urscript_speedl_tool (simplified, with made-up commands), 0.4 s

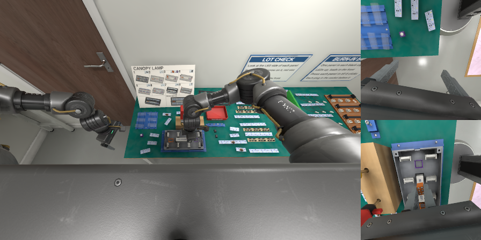R 51 699 266, 0 100 0, 16 0 -99, 15. L -351 640 235, 0 100 0, -26 0 -97, 110. Base. Camera 783, 0 88 48, 100 0 0

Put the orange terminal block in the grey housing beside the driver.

right: speedl(in_tool([-0.210, -0.035, -0.001, 0.00, 0.00, 0.29]), a=5)
right: rq_move(234)
left: speedl(in_tool([0.000, 0.000, 0.000, 0.00, 0.00, 0.00]), a=5)
left: rq_move(0)
set_base([0.000, 0.000, 0.000])
